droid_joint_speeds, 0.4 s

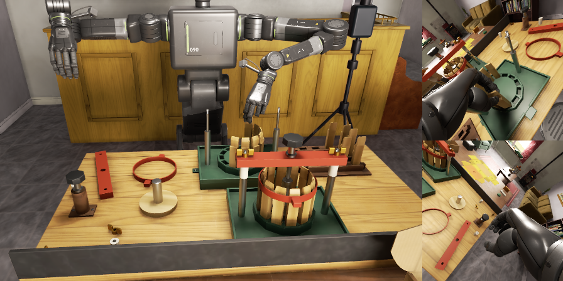R joints 69 87 -45 106 92 -76 5, 411 -436 377, 0 0 -100, 97 25 0, 30, tips 15 24 124, 21 69 125, 4 69 125, -12 70 122, -28 72 109. L joints 91 63 -109 133 47 -46 64, 366 149 179, -5 -15 -99, -90 43 -2, 3, tips 15 -36 124, 25 -54 126, 6 -55 125, -10 -43 56, -22 -42 51. Torso joints 377. Base. Camera 1473 -76 674, -88 7 -46, 7 100 0

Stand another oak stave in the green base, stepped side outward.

[0.00, 0.00, 0.00, 0.00, 0.00, 0.00, 0.00, 0.69, 0.000, 0.000, 0.000, 0.000, 0.000, 0.000, 0.000, 0.000, 0.000, 0.000, 0.000, 0.000, 0.000, 0.000, 0.000, -0.07, -0.02, -0.01, -0.03, -0.09, 0.03, 0.03, 1.00, 0.000, 0.000, 0.000, 0.000, 0.000, 0.000, 0.000, 0.000, 0.000, 0.000, 0.000, 0.000, 0.000, 0.000, 0.000, 0.000, 0.000, 0.000, 0.000]
